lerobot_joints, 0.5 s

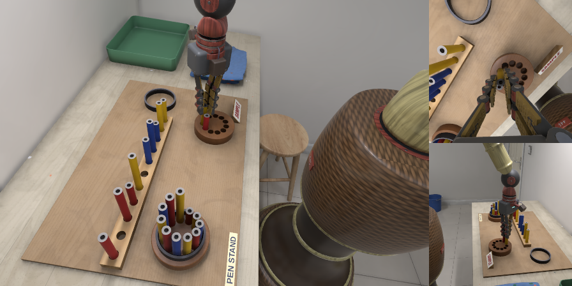R joints 1 20 23 107 0 30 -135, 534 -7 101, -1 0 -100, -72 -70 0, 14. Torso joints 244. Camera 435 506 553, 7 -65 -75, -97 -23 10
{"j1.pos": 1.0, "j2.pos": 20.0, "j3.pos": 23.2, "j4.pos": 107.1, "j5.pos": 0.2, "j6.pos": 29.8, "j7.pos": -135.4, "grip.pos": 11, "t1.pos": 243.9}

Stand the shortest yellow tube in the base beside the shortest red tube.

{"j1.pos": 1.1, "j2.pos": 20.9, "j3.pos": 23.8, "j4.pos": 106.8, "j5.pos": 0.2, "j6.pos": 28.5, "j7.pos": -135.5, "grip.pos": 8, "t1.pos": 243.9}
